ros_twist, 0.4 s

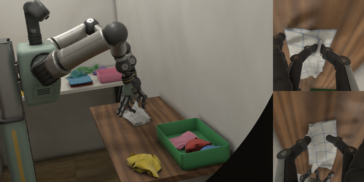R 493 -140 85, 23 0 -97, -97 -2 -23, 34, tips 0 -26 145, 23 103 129, 0 25 147, -23 102 129. L 541 73 47, 1 -13 -99, 100 -3 1, 0, tips 0 8 145, 23 -78 145, 0 -7 149, -23 -88 141. Base. Camera -3 -1859 686, 27 92 -27, 95 -30 -9

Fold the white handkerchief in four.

right_twist: {linear: {x: 0.000, y: 0.000, z: 0.000}, angular: {x: 0.00, y: 0.00, z: 0.00}}
right_gripper: {position: 0.033}
right_thumb: {thumb_x: 0.000, thumb_y: 0.000, thumb_z: 0.000}
right_index: {index_x: 0.000, index_y: 0.000, index_z: 0.000}
right_middle: {middle_x: 0.000, middle_y: 0.000, middle_z: 0.000}
right_ring: {ring_x: 0.000, ring_y: 0.000, ring_z: 0.000}
left_twist: {linear: {x: -0.046, y: -0.014, z: 0.051}, angular: {x: -0.45, y: 0.01, z: -0.01}}
left_gripper: {position: 0.000}
left_thumb: {thumb_x: 0.000, thumb_y: 0.000, thumb_z: 0.000}
left_index: {index_x: 0.000, index_y: 0.000, index_z: 0.000}
left_middle: {middle_x: 0.000, middle_y: 0.000, middle_z: 0.000}
left_ring: {ring_x: 0.000, ring_y: 0.000, ring_z: 0.000}
cmd_vel: {linear: {x: 0.000, y: 0.000}, angular: {z: 0.000}}
